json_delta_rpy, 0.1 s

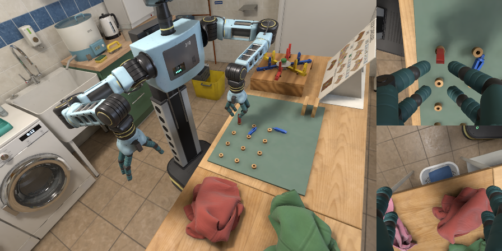R 361 -442 257, 0 0 -100, 0 100 0, 112, tips 19 -66 131, 19 66 131, -19 66 131, -19 -66 131. L 363 62 102, -1 1 -100, 96 28 -1, 20, tips 18 18 131, 19 -19 131, -19 -18 131, -19 19 130. Base. Camera 840 -543 776, -62 40 -68, 68 71 -19

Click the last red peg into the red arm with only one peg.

{"right": {"position": {"x": -0.2, "y": 0.6, "z": 0.3}}}
